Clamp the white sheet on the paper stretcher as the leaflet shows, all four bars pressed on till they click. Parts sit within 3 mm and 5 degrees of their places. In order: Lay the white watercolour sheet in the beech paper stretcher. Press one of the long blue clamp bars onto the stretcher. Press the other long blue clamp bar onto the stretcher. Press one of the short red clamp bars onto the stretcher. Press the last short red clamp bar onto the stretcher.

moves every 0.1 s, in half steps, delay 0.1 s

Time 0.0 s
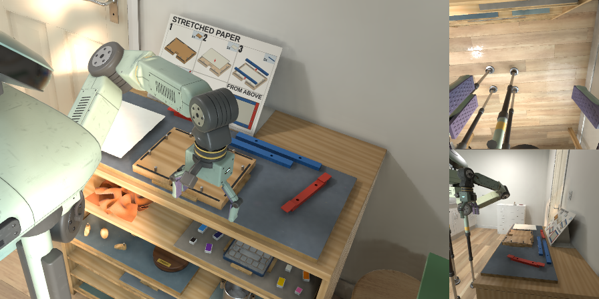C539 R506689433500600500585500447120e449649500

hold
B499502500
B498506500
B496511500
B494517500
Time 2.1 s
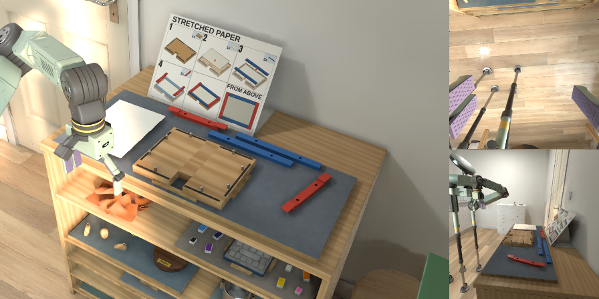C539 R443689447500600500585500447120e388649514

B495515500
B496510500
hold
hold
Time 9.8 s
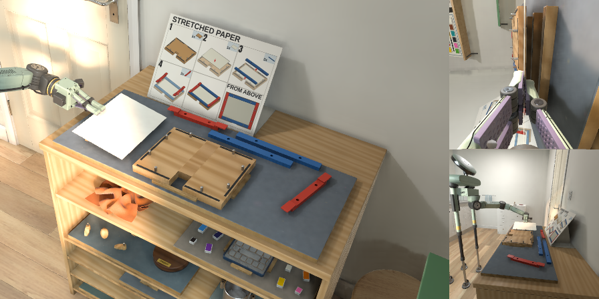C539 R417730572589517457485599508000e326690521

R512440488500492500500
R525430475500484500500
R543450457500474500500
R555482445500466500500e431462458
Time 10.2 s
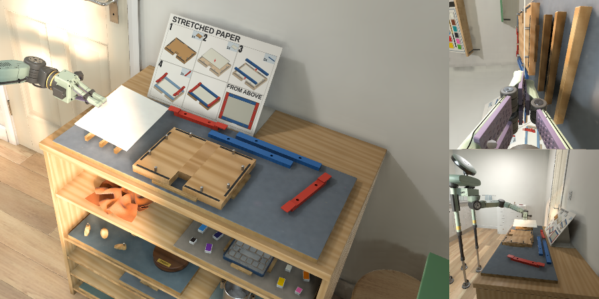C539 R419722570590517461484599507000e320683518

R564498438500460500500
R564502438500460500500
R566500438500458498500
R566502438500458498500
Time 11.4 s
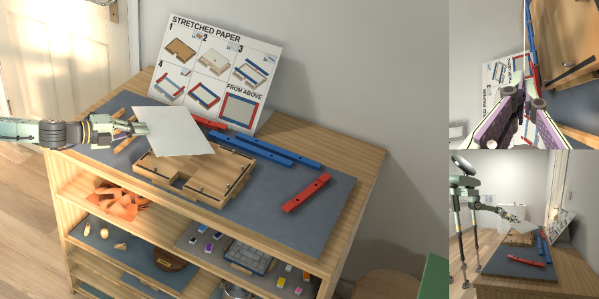C539 R458718533590518540483598493000e315712512

R566500438500458500500
R564502438500458500500
R566502434500458500500
R564502436502460500500
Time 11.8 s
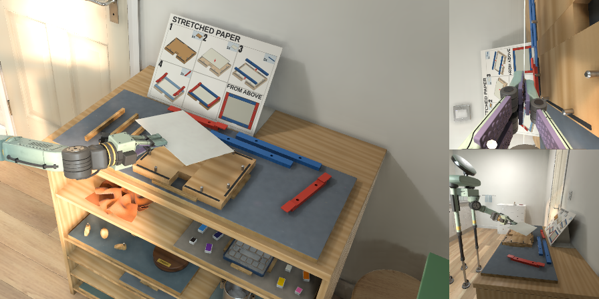C539 R473718519572518567487598488000e349729516

R564504436502460500500
R558506439500462498500e663500454
R539518457500474498500
R521528477500488500500
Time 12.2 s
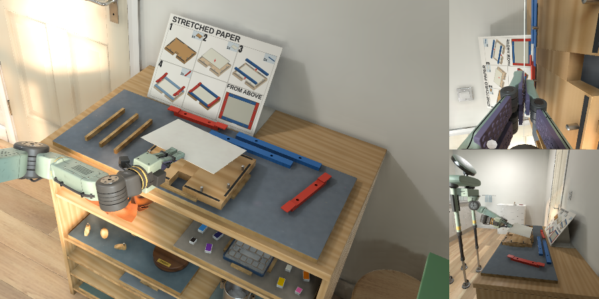C539 R485718506550518584491598485000e387733510

R506522494
hold
R502500500
hold
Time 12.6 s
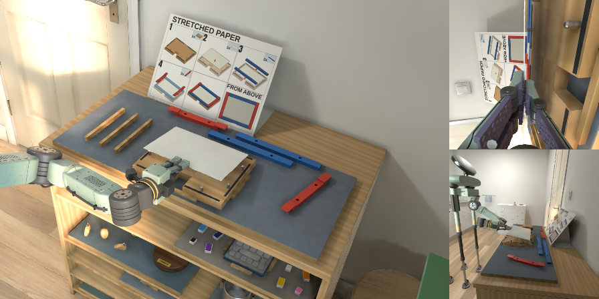C539 R488722503546518587492598484000e393734507

R500502500
R500504498
R500510496
R500518496
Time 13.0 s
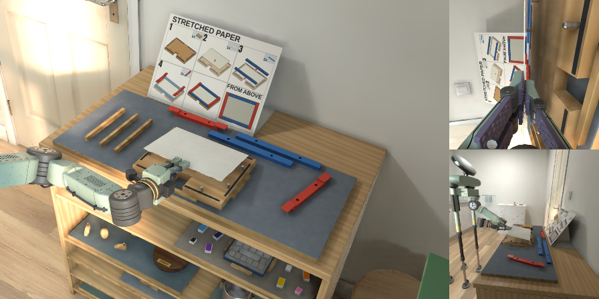C539 R488723503546518587492598484000e393734507

R500522498502500500500
R500520500
R500516500500500500540
R500510500498500500540
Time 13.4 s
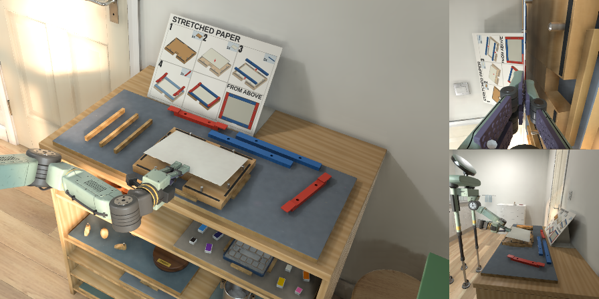C539 R488726503546517587492599485000e392736506

R500504500500500500540
R500500500500500500540
R500500500500500500540
R500500500500500500536
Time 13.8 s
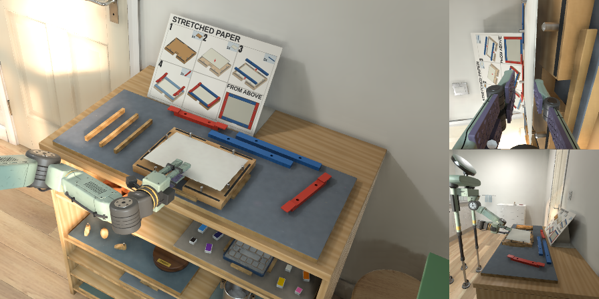C539 R488728503546517587492599485030e392736506

hold
hold
hold
hold
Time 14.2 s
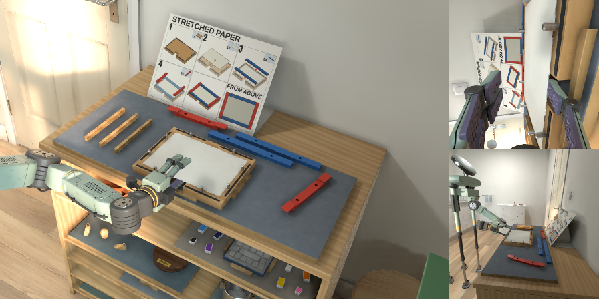C539 R488728503546517587492599485065e392736506

hold
hold
R492498488e500514490
R485490474e501530476
R483464470498500502500e509536468
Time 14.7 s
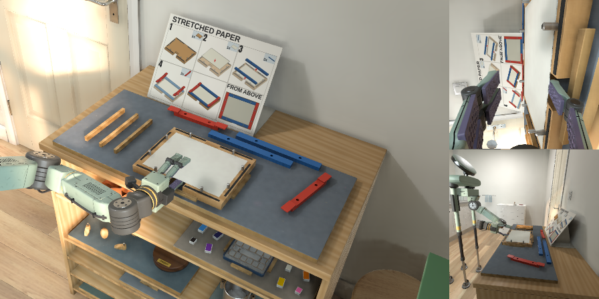C539 R487727502546517587492599485066e392737505

R487442476496502504468e515532466
R494454500488510510500e501534468
R501478524480518515500e484528482
R503496538476520517500
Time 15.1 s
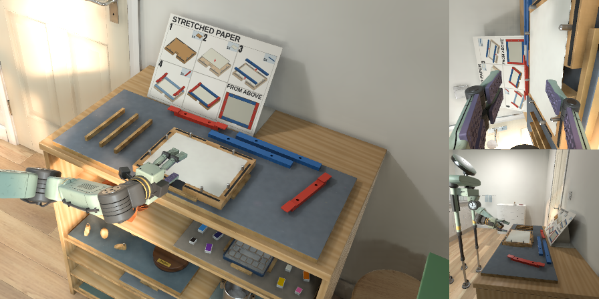C539 R485718498549526583486597478056e393744498

R505502538473520519500
R505504538473520519500
R505504542471518521500e493474526
R505504544469512521500e503464530
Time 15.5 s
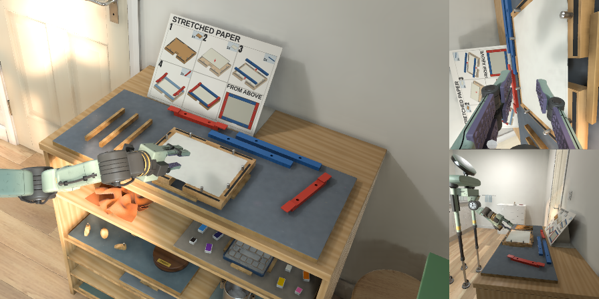C539 R486719506555545571471589466034e390745499

R505502544467508521500
R503504542467502521500
R503502544469498523500
R503502544469494523500
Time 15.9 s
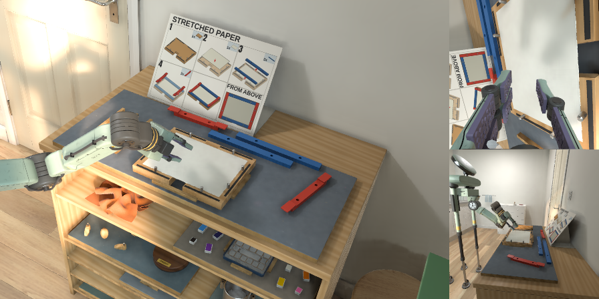C539 R487720515550567555456574449034e392738504

R503502542469492521500
R503504542469490521500e528444519
R503502542469488523500e517426530
R503500542471488523500e511416534
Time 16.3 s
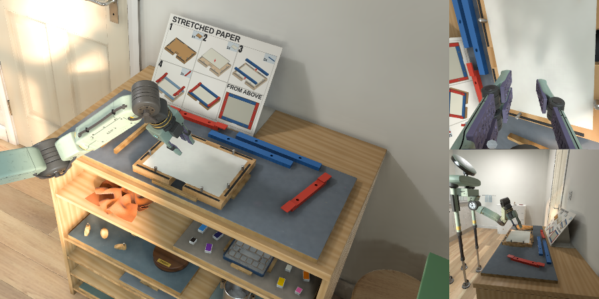C539 R487720525533587537448549430034e398728507

R503500544469488521500e511416528
R503502544469490521500e520420519
R503502542469490521500e524424509
R503502540471490521500e528426501
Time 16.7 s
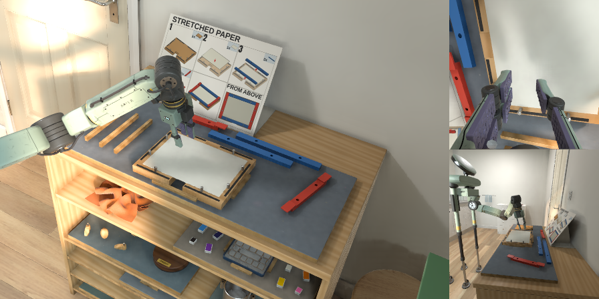C539 R488721534515597519448524418034e402710513

R501500540473490519500e532426495
R501500530480492515500
R501498520488494510500
R502500508
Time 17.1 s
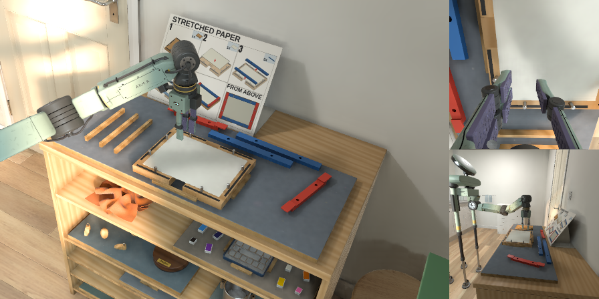C539 R488721541501600501452501412034e409695512

R500500504
R500502502500500500500
hold
hold
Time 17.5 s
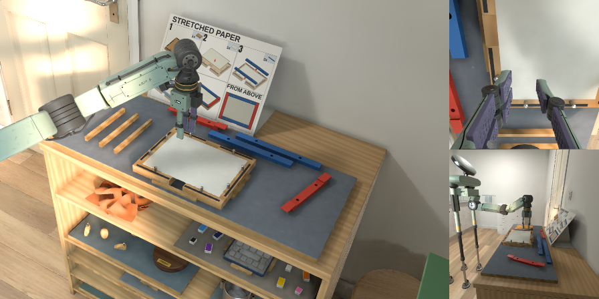C539 R488721542500600500453500412034e410694511

hold
B503496500
B508491500
B513484500
B518478500
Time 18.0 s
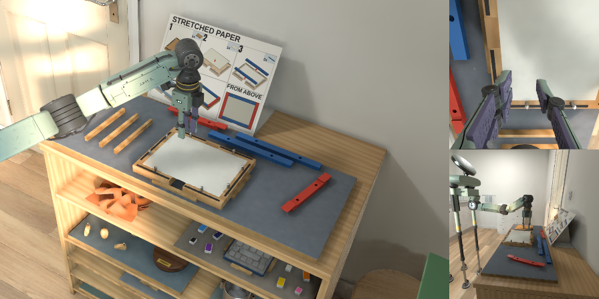C539 R490720542500600500453500412034e412693511

B523472500
B528467501
R500502500 B531462501
B533460500
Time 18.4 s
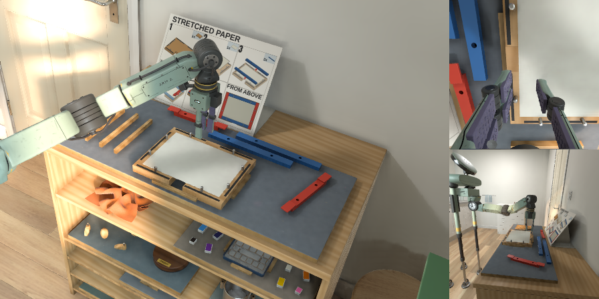C539 R504720544500600500453500412034e426694513

B535458500
B536457500
B535458501
B534459501
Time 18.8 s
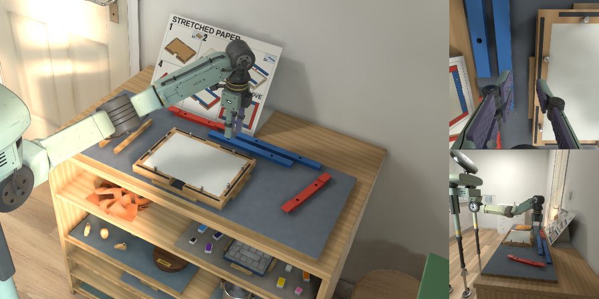C539 R523721547500600500453500412034e448694516

B532462500
B529465500
B525470500
B521474501
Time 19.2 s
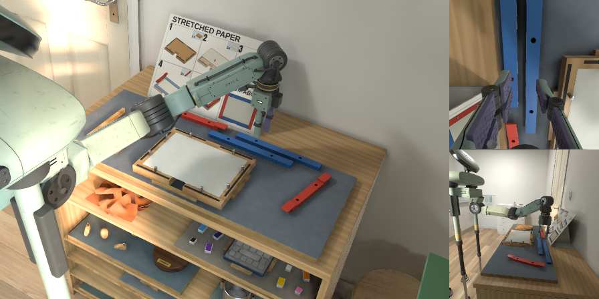C539 R547721550500600500453500412034e469694519

B516480500
B511487500
B506493500
hold
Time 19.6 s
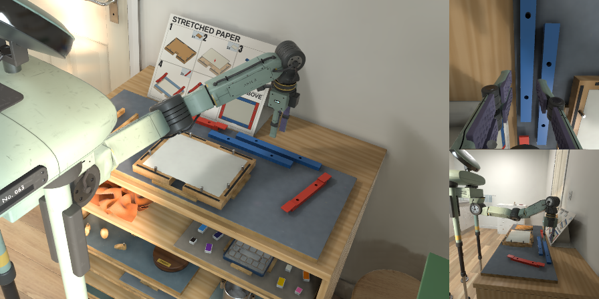C539 R558721552500600500453500412034e481694521

hold
hold
hold
hold
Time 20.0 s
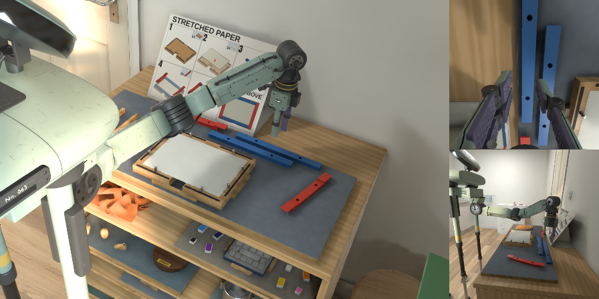C539 R559721552500600500453500412034e481694521

hold
R500506500
R500514498e494504504
R500526496e488506508
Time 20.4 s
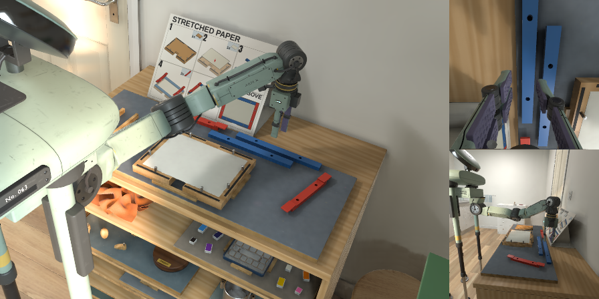C539 R559722552500600500453500412034e481694521

R498534496e484506512
R498540496e480510511
R500540496500502500500e482508510
R500536498e484506508
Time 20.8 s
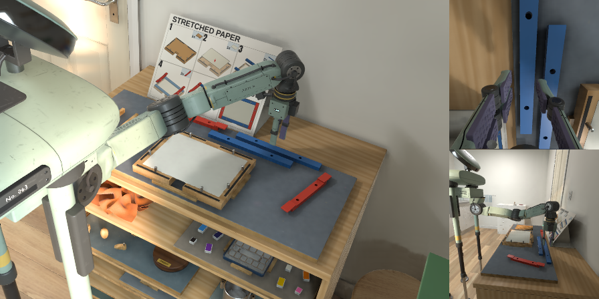C539 R559729551500600500453500412034e478695523

R500536500e486508506
R500528500
R500520500
R500510500
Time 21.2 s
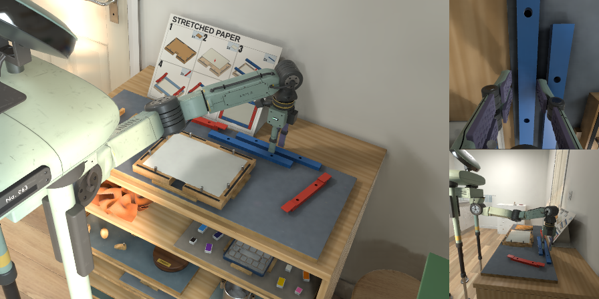C539 R559736551500600500453500412034e476697524

hold
hold
R500500500500500500466
hold
hold
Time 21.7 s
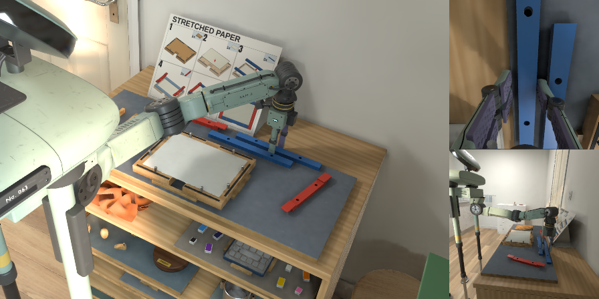C539 R559737551500600500453500412033e475698524

hold
hold
hold
hold
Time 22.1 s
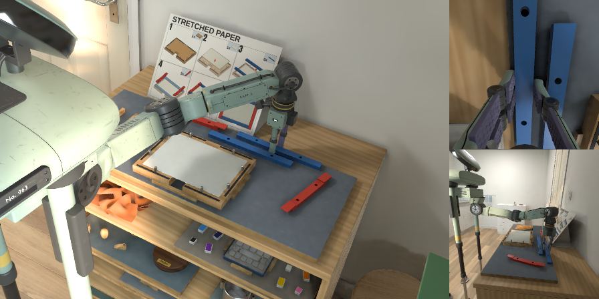C539 R559736551500600500453500412024e476698524

hold
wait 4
R498500502
hold
hold
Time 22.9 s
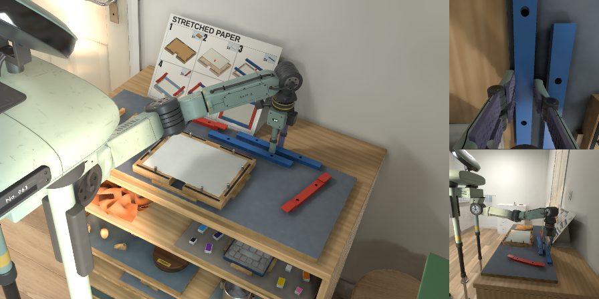C539 R559736551500600500453500412023e475698524

hold
R500484500
R498464498
R488436492e484454512
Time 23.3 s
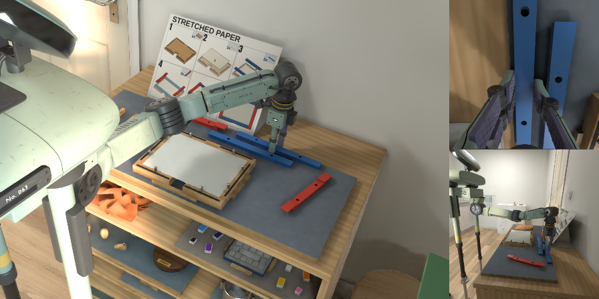C539 R558736551500600500453500412023e475697524

R474422483e463432523
R445440469e429446534
R419474452e399466543
R403498443e385466541
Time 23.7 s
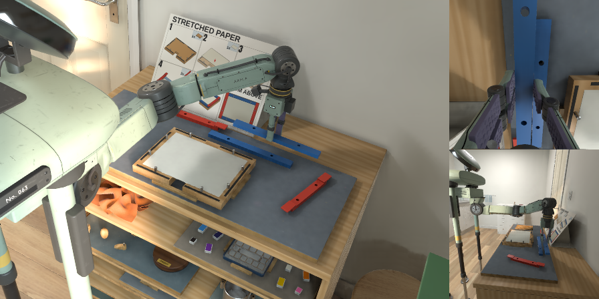C539 R553722547500600501453501412023e468687528

R400500439e383452531
R402500439e389446519
R402500439e398460511
R402502439e404488508
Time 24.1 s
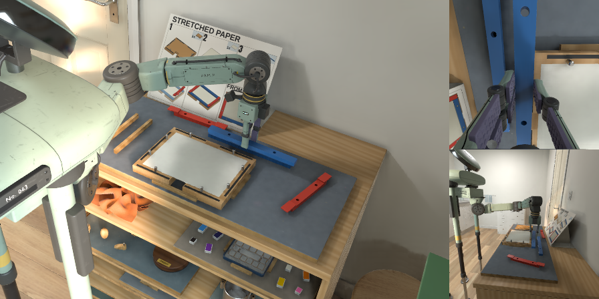C539 R533722535501600502452502412023e444678535

R402500437e408500504
R404498439498498502500e412504500
R402500439e412506496
R402500439e414508492
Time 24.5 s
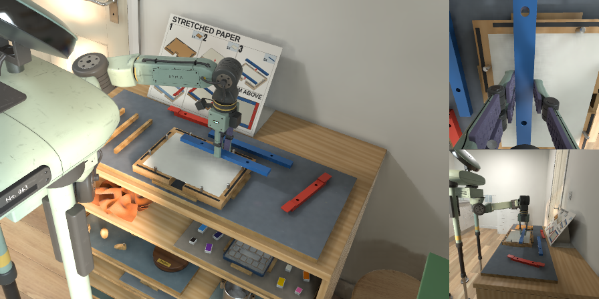C539 R513722522501600501453501412023e424676536

R404500439e410486484
R404500439e407468476
R409500444e413476474
R435510460e438496480
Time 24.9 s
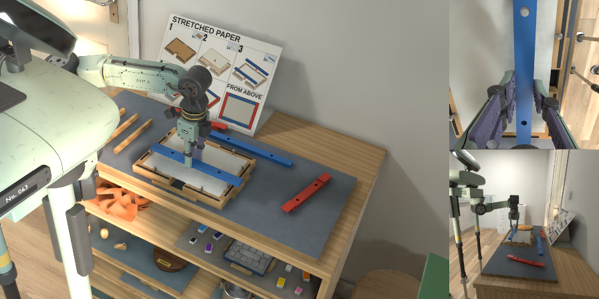C539 R493722510500600501453501412023e406674532

R467520479e468510491
R488516492e490508498
Re494504498
hold
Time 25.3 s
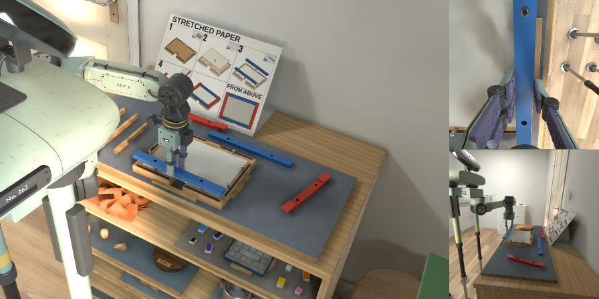C539 R484725504500600500453500412023e398674529

R500500500
R500502500
R502506498500498498500
R504510496
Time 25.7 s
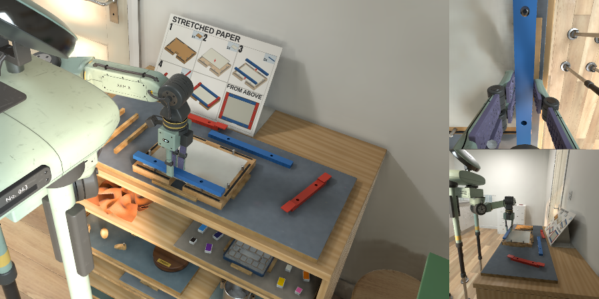C539 R484725504500600500453500412023e398674529

R502514498
R500518498
R500520500
R500518500
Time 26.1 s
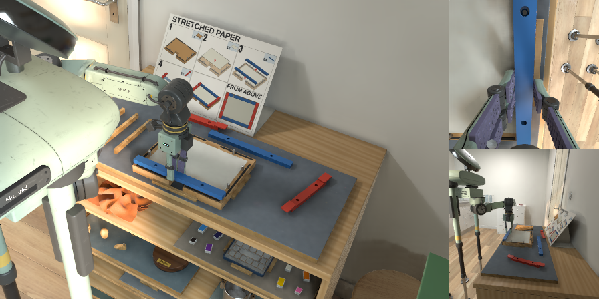C539 R484729503500600500454500411023e398676530

hold
R500504500500500500500
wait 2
R500512500
R500518500
R500524500
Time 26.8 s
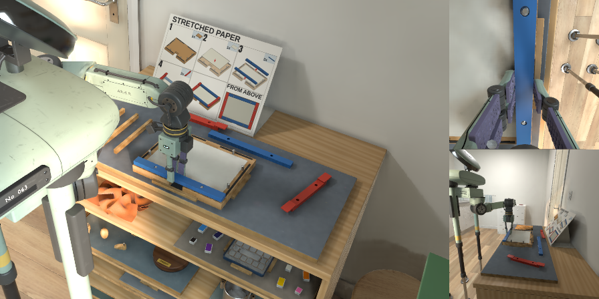C539 R484730503500600500454500411023e398677530

R500528500
R500530500
R500528500
R500520500
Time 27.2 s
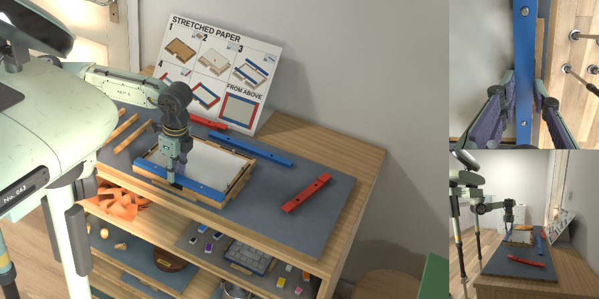C539 R484730503501600501454501411023e398678530

R500510500
R500502500e502492498
R500496500
hold
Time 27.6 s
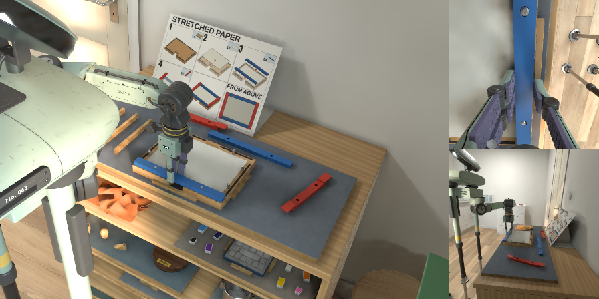C539 R484730503501600501454501411023e398677530

hold
R500496500500500500517
hold
hold
